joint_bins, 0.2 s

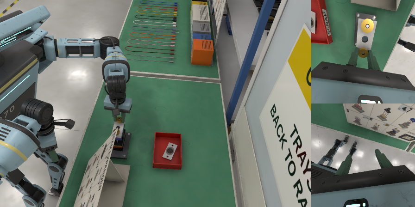R joints 116 36 -78 123 -79 100 45, 375 -123 241, -1 0 -100, 68 -73 -1, 70. L joints 105 36 -80 100 -94 96 162, 498 165 158, 0 -1 -100, -99 -16 1, 27. Torso joints 446. Base. Camera 878 -524 1041, -21 68 -71, 94 33 4

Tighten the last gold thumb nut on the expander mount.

128 128 128 128 128 128 128 162 128 128 128 128 128 128 74 45 128 128 128 128
